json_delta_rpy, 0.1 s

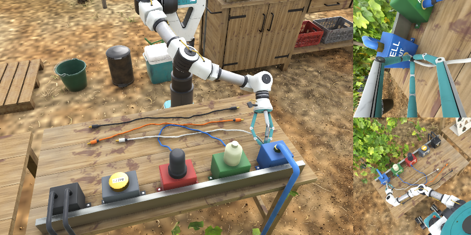R 740 188 812, 77 -20 -61, -59 16 -79, 10, tips 0 -12 198, 10 4 199, -9 6 199. Base. Camera 1381 -362 1705, -70 16 -69, 24 97 -1

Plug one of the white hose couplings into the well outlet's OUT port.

{"arm": {"grip": 0.00}}
